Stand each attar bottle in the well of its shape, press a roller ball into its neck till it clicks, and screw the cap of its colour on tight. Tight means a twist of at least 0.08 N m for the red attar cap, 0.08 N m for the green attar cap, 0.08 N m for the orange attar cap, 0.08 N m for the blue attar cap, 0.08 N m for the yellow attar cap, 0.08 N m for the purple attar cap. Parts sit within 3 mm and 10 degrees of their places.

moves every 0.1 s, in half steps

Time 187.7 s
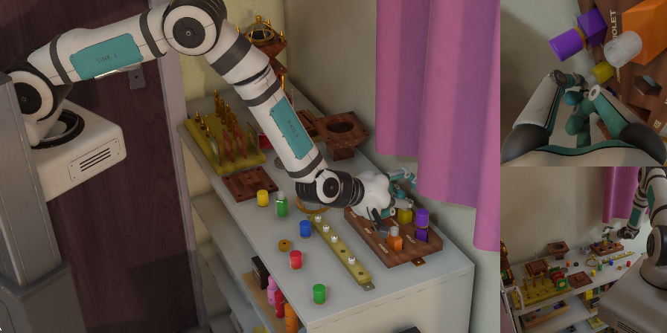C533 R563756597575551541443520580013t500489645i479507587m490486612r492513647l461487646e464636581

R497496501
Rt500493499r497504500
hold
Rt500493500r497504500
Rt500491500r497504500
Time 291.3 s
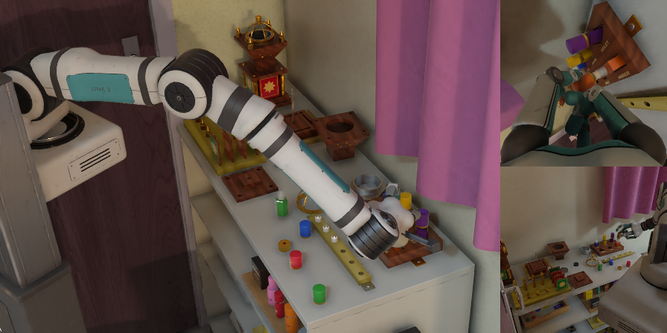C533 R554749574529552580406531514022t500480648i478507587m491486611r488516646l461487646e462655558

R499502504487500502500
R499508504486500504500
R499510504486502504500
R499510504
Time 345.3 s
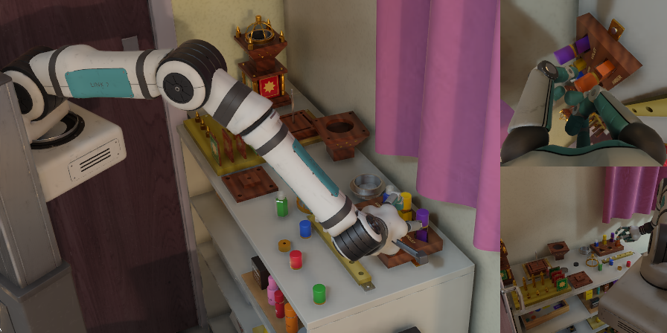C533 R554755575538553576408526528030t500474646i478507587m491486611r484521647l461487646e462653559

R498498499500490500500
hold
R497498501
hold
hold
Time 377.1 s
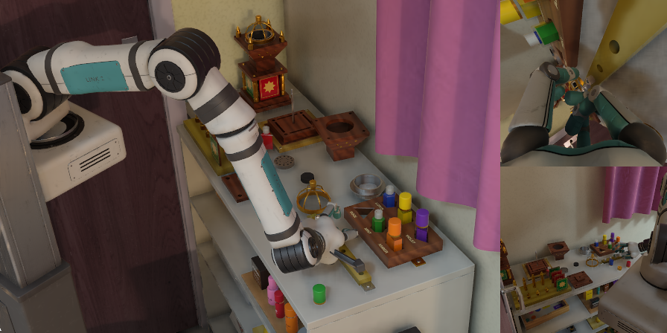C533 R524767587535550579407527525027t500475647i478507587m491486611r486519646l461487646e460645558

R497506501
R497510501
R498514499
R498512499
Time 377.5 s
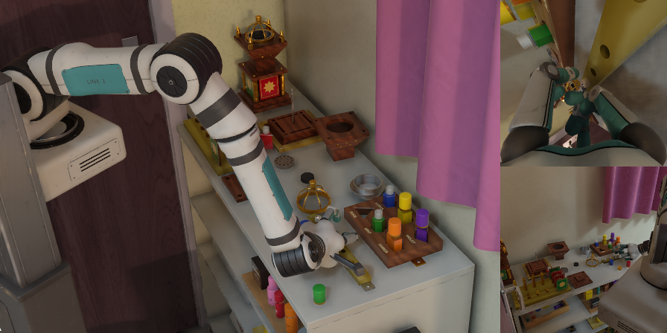C533 R524770587535550579407527525027t500475647i478507587m491486611r486519646l461487646e460648557

R497506501
R497502501
hold
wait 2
Rt500506501r503496500
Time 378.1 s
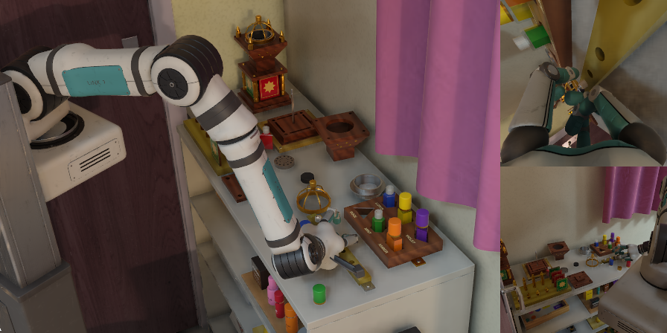C533 R524771587535550579407527525027t500476647i478507587m491486611r486519646l461487646e460649557

hold
Rt500508500r503496500
Rt500506499r503496500
Rr503496500
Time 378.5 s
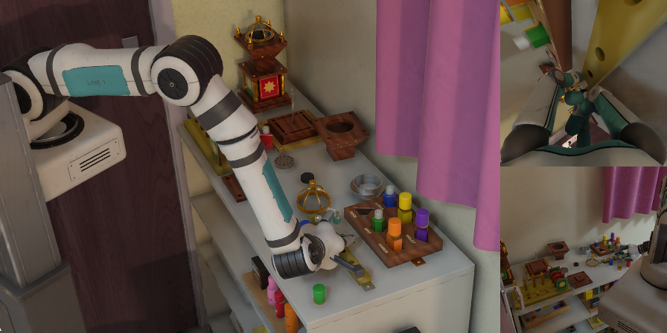C533 R524771587535550579407527525018t500484647i478507587m491486611r489515647l461487646e460649557

hold
hold
hold
Rr501499500
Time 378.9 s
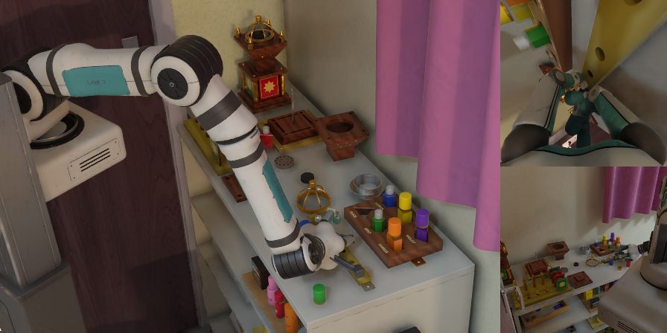C533 R524771587535550579407527525015t500485647i478507587m491486611r491513647l461487646e460649557

hold
Rr501498500
Rt500502499r501498499
Rt500503498r501497499
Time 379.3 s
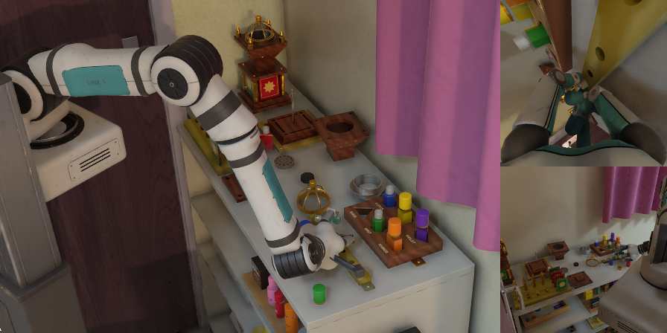C533 R524771587535550579407527525014t500485647i478507587m491486611r492512647l461487646e460649557

Rt500505497r501497498
Rt500505497
Rt500505497r502497497
Rr502496497
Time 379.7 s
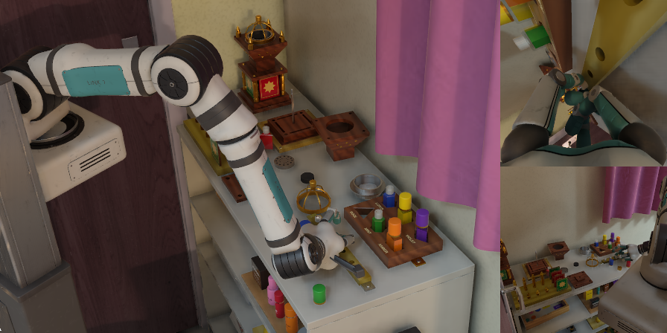C533 R524771587535550579407527525013t500487645i478507587m491486611r492512646l461487646e460649557

Rt500505498
Rt500505498r502495498
hold
R497496501
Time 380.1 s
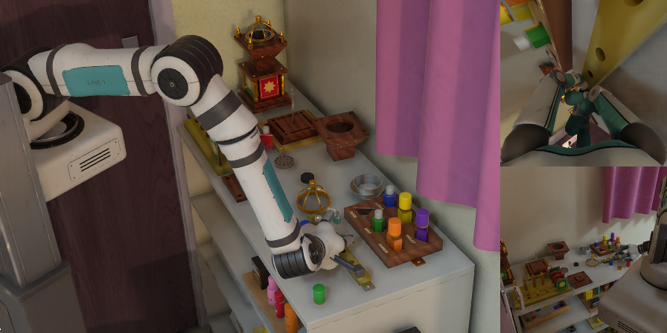C533 R524771587535550579407527525013t500488646i478507587m491486611r492512647l461487646e460649557

R497494501
R498494499
R498494499
R498492499
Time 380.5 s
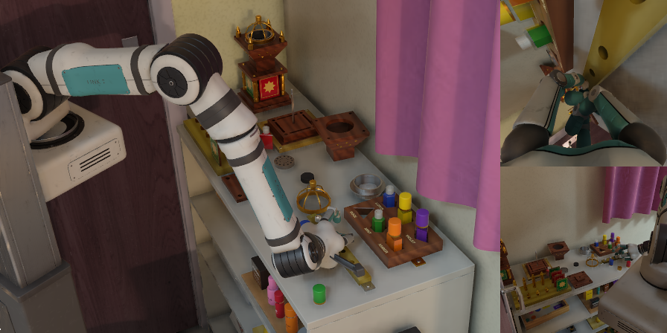C533 R524770587535550579407527525013t500488646i478507587m491486611r492513647l461487646e460648557

R497490501
R497488501
R500484500
R500478500
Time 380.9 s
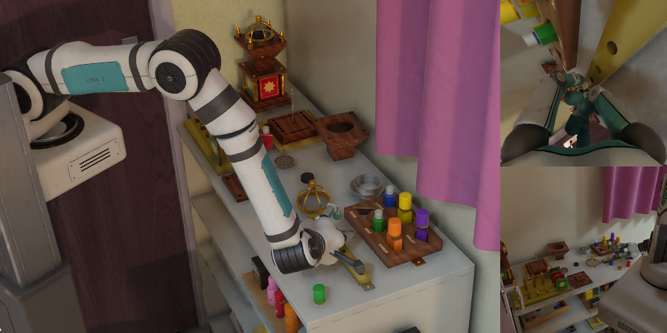C533 R524767587535550579407527525013t500488645i478507587m491486611r491513647l461487646e460646557

R503474505500502500500
R514468515500514500500
R528462528500526500500
R542464544500540500500
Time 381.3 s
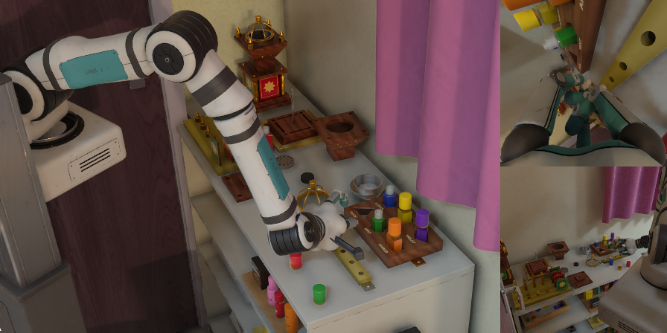C533 R529760591546550574411527537013t500488645i478507587m491486611r491513647l461487646e459639561

R552470553500550500500
R556474554500552500500
R556478554500552500500
R554480552500552500500
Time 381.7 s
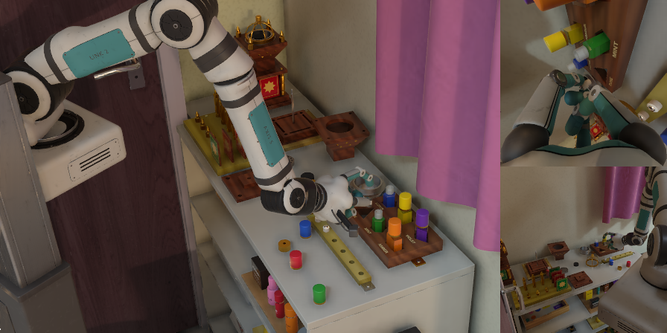C533 R542755602570550551431526568013t500488645i478507587m491486611r491513647l461487646e461630576

R553482551500550500500
R551484549499548497500
R548488546499546497500
R539494536498536499500
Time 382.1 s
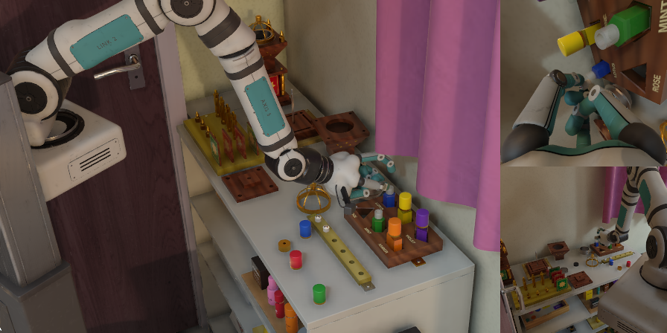C533 R552753610582550527455527585013t500488645i478507587m491486611r491513647l461487646e462628594

R525498525500524500500
R513498513500514500500
R505498504
hold
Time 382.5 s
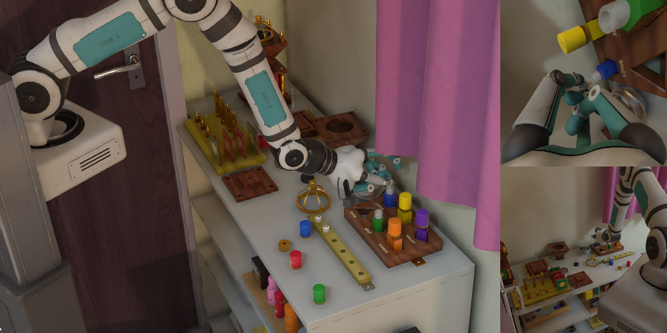C533 R556753613585550517466527590013t500488645i478507587m491486611r491513647l461487646e462628600

hold
hold
R498498499503500499500
R500500500507500498500
R500500500509500499500
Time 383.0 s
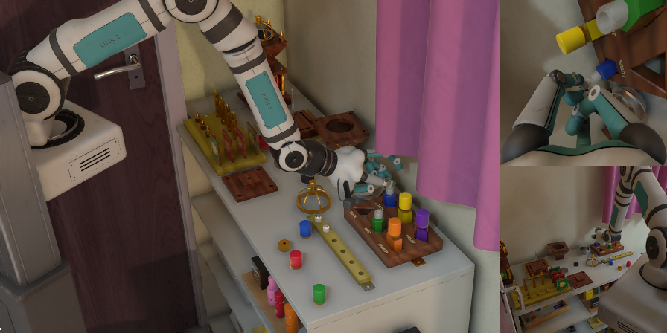C533 R557753613585550518466525591013t500488645i478507587m491486611r491513647l461487646e462629600

R501502498507500498500
R499504497
R498508499
R498508499
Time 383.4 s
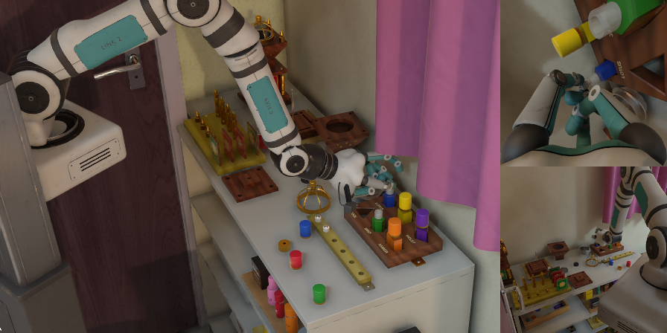C533 R557755613585548520466522591013t500488645i478507587m491486611r491513647l461487646e463631599

R498504499
R498500499
hold
hold
hold
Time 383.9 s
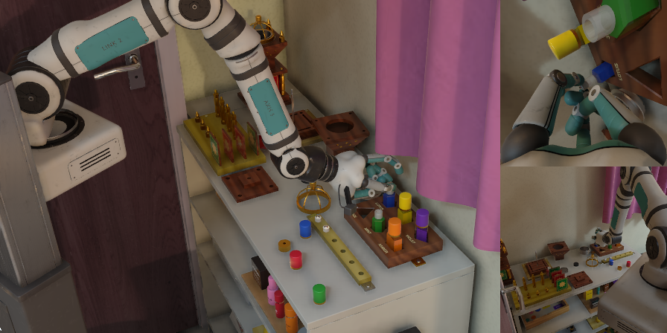C533 R557756613585548520466522591013t500488645i478507587m491486611r491513647l461487646e464632599

Rt500493499r497504500
hold
Rt500493500r497504500
Rt500491500r497504500
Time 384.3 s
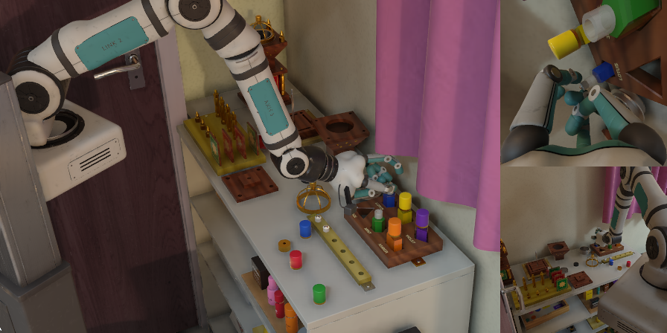C533 R557756613585548520466522591020t500482645i478507587m491486611r489516647l461487646e464632599

Rt500491501r497504500
Rt500492501r497504499
Rt500496502r497504500
Rt500498501r497504500
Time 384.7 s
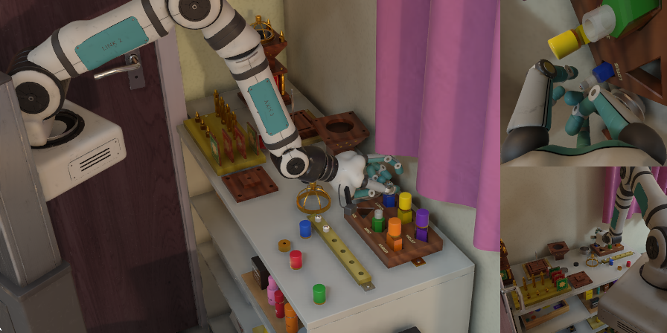C533 R557756613585548520466522591030t500472646i478507587m491486611r486520646l461487646e464632599

hold
hold
R494492504
R492484510499500497500
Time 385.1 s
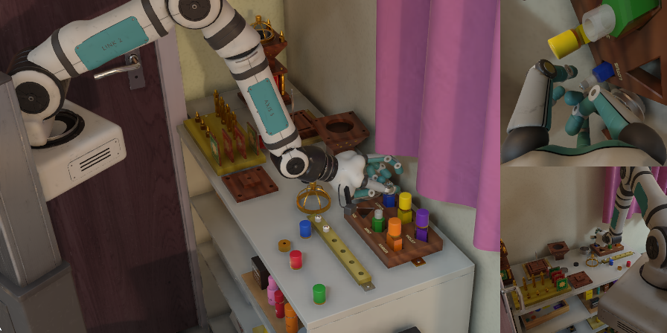C533 R557756614585548520466522591033t500472646i478507587m491486611r484523646l461487646e463631599

R491482520495500496500
R489484528495502496500
R489492526495502496500
R492498518
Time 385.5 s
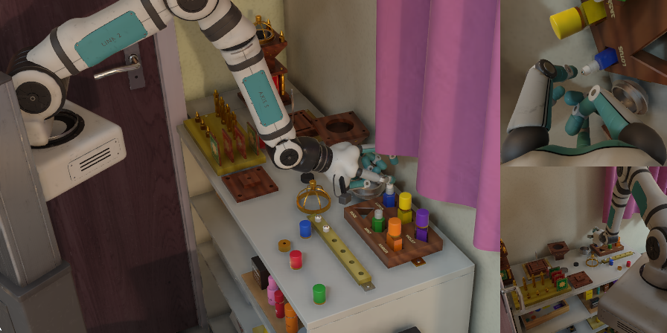C533 R555753618587547517467526591033t500472646i478507587m491486611r484523646l461487646e462629603

R494504511
R497506503
R498510499
R498514499
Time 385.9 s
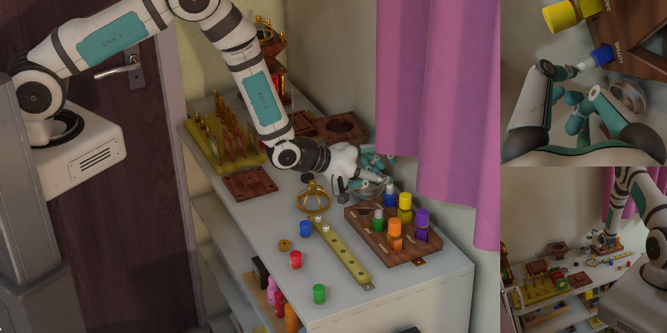C533 R555754620587546517468527591033t500472646i478507587m491486611r484523646l461487646e463631605

R496518499
R496522499t500502500
R496526499t500503500
R494528498t500505499
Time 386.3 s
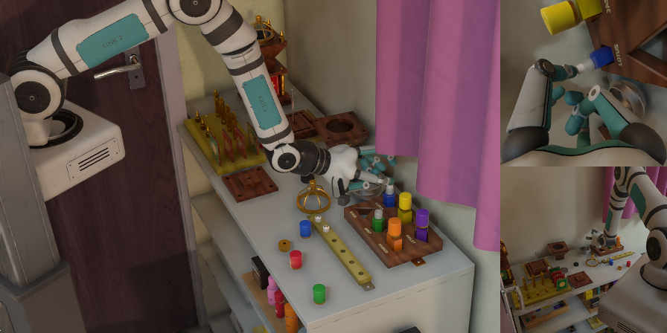C533 R555755620588544517468528590033t500471646i478507587m491486611r484523646l461487646e464633605

Rt500507499
Rt500508498
hold
hold
R494514500
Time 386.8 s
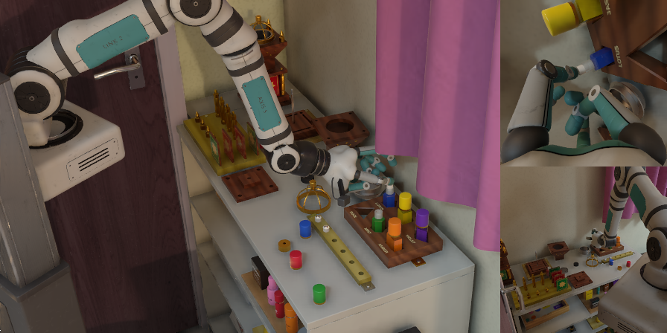C533 R555755620588544516469529590032t500473646i478507587m491486611r484523646l461487646e464633605

R494502500t500506499
R492484499t500505499
R484470497503502505500t500502499
R470470488501506503500t500497500
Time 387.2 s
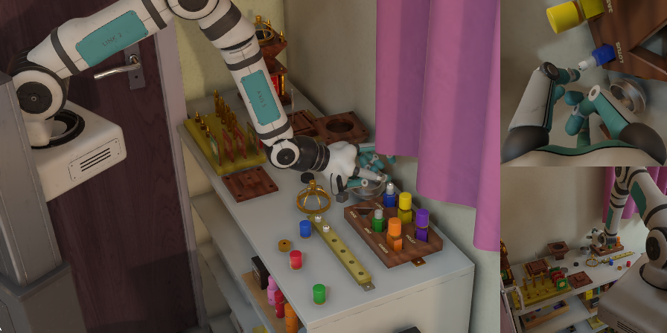C533 R554752619587547516468528591029t500478645i478507587m491486611r484523646l461487646e461628605

R450480479501510503500t500495501
R428498470501514503500t500495501
R415512465501518504500t500497501
R409520463499520504500
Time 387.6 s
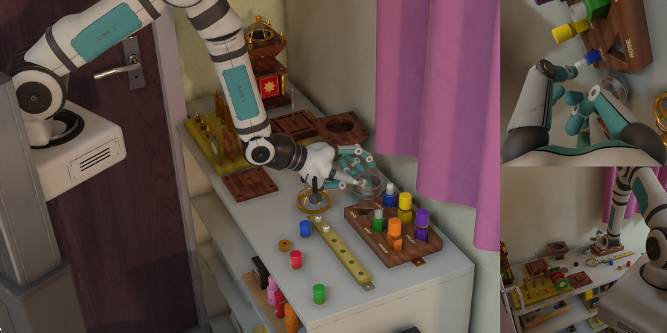C533 R540751613587549508477526594032t500472646i478507587m491486611r484523646l461487646e458623605

R407524463499520504500
R408526461501518504500
R410526461501520504500
R415524463499518502500
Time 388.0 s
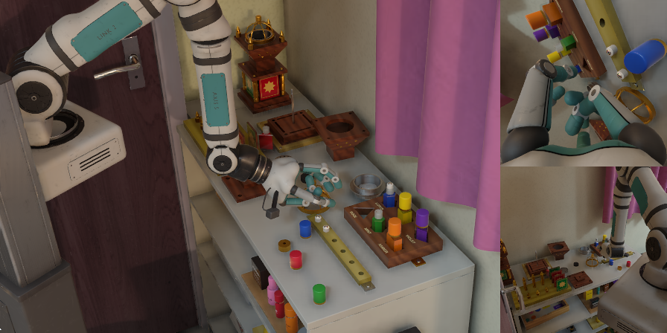C533 R520757605586552495490526596033t500471646i478507587m491486611r484523646l461487646e458623606

R426520469499516502500
R446514478499512502500
R466510487499508502500
R484504492
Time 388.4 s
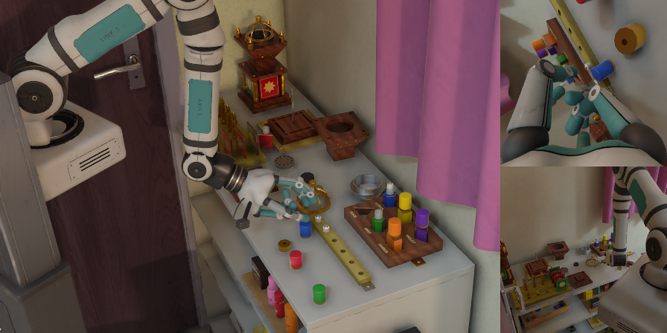C533 R508761600584553488498526597033t500471646i478507587m491486611r484523646l461487646e460626608

hold
R498498499
hold
hold
R500504500
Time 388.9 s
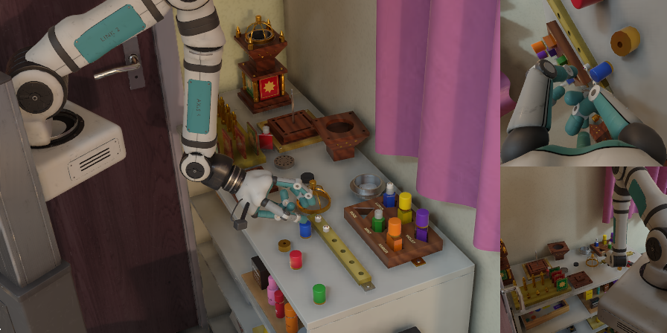C533 R507761599584553487498526597033t500471646i478507587m491486611r484523646l461487646e460626608

R500510500
R500520500
R500530500
R498534499
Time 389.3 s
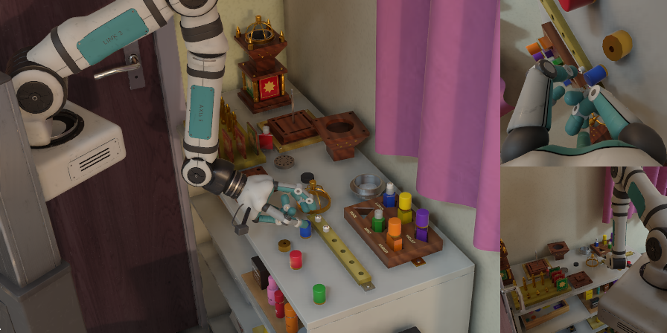C533 R507765600584553487498526597033t500471646i478507587m491486611r484523646l461487646e462631609

R498532499
R499522497
R499514497
hold
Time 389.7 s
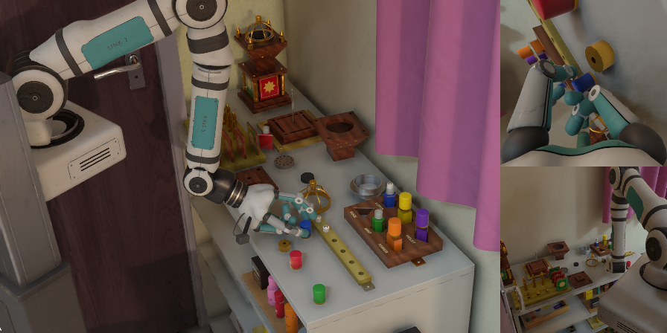C533 R507771599584553487498526597033t500471646i478507587m491486611r484523646l461487646e465637609

hold
hold
hold
Rt500508500r503496500
hold
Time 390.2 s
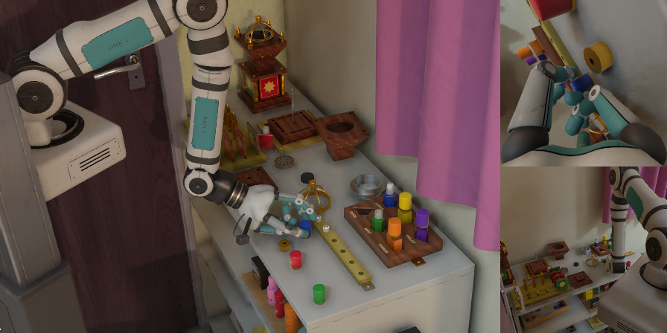C533 R507771599584553487498526597029t500475647i478507587m491486611r485521646l461487646e465637609

Rr503496500
Rr503496500
Rr502497500
hold
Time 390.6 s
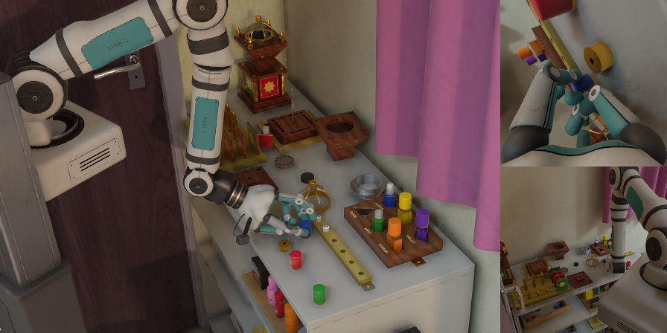C533 R507771599584553487498526597023t500479647i478507587m491486611r488518647l461487646e465637609

Rr501498500
Rt500502500r501497500
Rt500504499
Rt500505498r501496499
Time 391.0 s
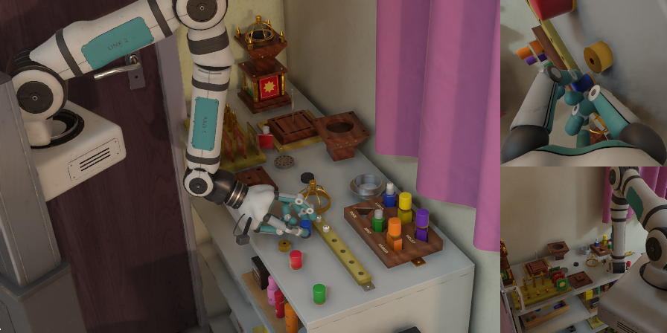C533 R507771599584553487498526597022t500480647i478507587m491486611r487517648l461487646e465637609

Rt500505497r502496498
Rt500505497r503496497
Rt500504497
Rt500502498
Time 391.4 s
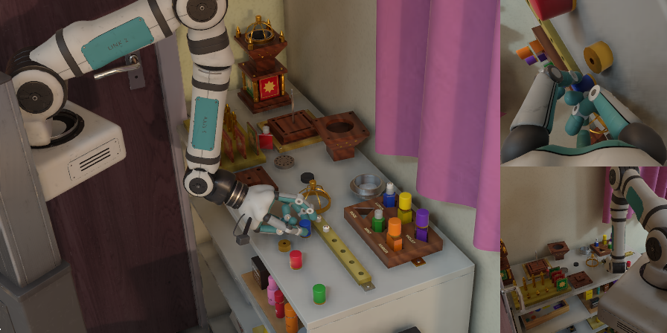C533 R507771599584553487498526597021t500482645i478507587m491486611r487518647l461487646e465637609

hold
hold
hold
R499496497
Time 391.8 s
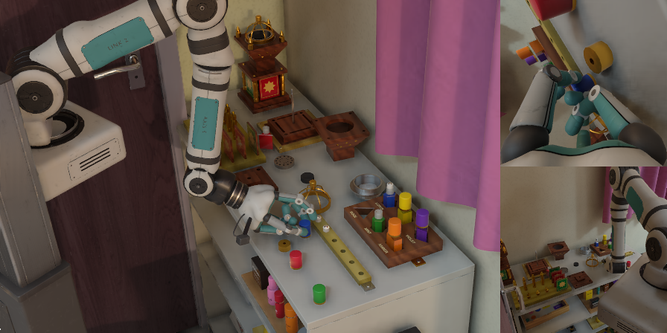C533 R507771599584553487498526597022t500482645i478507587m491486611r488517647l461487646e465637609

R499492497
R498486499
R500482500
R502476501
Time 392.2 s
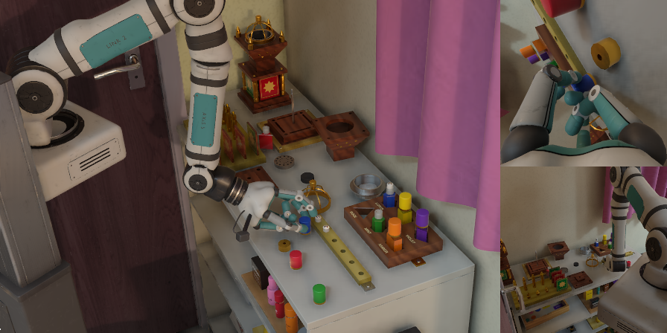C533 R508768599584553487498526597022t500482645i478507587m491486611r488518647l461487646e464634609

R508470501501494498500
R529462508499480496500
R555456512499466491500
R575456516498454487500
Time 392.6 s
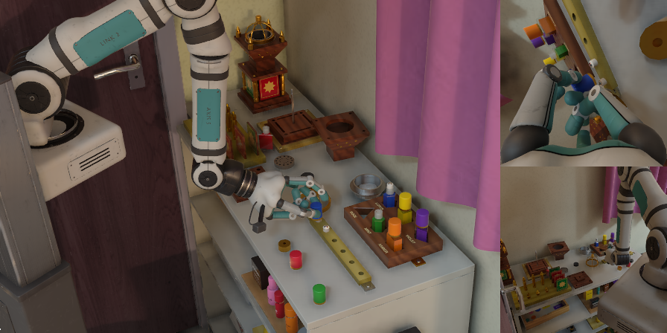C533 R516760602587549502482527595022t500482645i478507587m491486611r488518647l461487646e462628602

R585460518501446485500
R589464519503442484500
R589466519503442484500
R590468520505442485500
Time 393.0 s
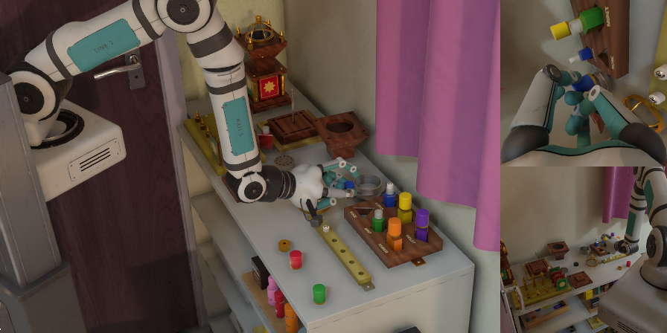C533 R536752608584539539449530580021t500482645i478507587m491486611r488518647l461487646e461628587

R590472520506442487500
R586480514503444497500
R579488509501450504500
R558494504499464508500
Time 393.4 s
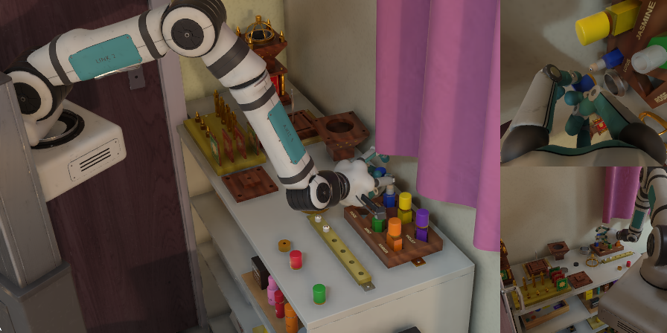C533 R554749611563536568423530556021t500482645i478507587m491486611r488518647l461487646e464636579

R533498503497478508500
R515498501
hold
R498496499
hold
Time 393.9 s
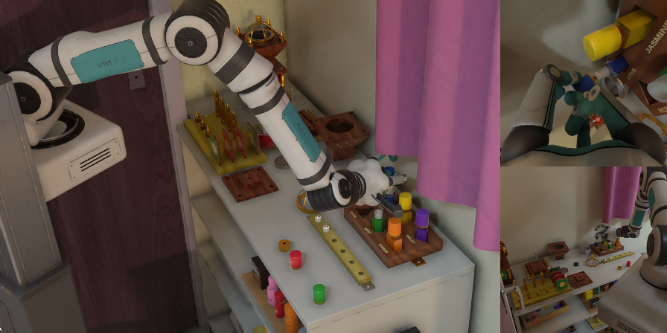C533 R557749611558539572418528551021t500482645i478507587m491486611r488518647l461487646e465640578

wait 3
R497496501
hold
hold
R496498501
hold
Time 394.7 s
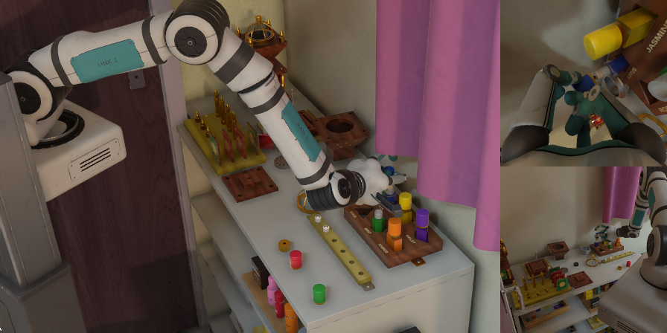C533 R556749612558539572419528551021t500482645i478507587m491486611r488518647l461487646e465640578

R497496501499500502500
R500496500497500503500
R501498503494500506500
R501500503492500510500
